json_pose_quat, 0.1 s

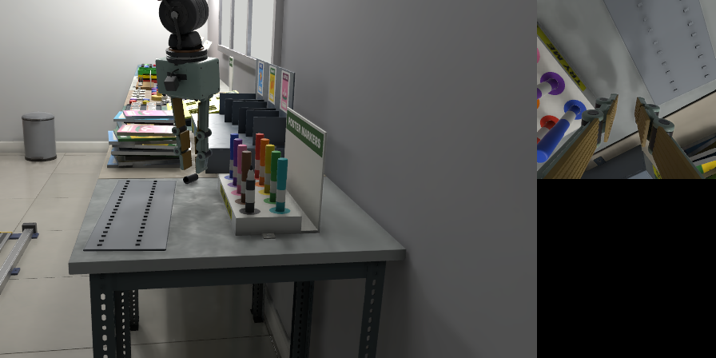R 884 -111 70, 7 13 -99, -78 63 3, 32. Base. Camera 823 -1379 388, 18 94 -27, 98 -18 4
{"arm": {"position": [0.884, -0.111, 0.070], "rotation": [0.059, -0.429, 0.900, 0.044], "gripper": 0.032}, "base": [0.000, 0.000, 0.000]}

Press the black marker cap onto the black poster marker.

{"arm": {"position": [0.883, -0.071, 0.063], "rotation": [0.020, -0.444, 0.896, 0.016]}}
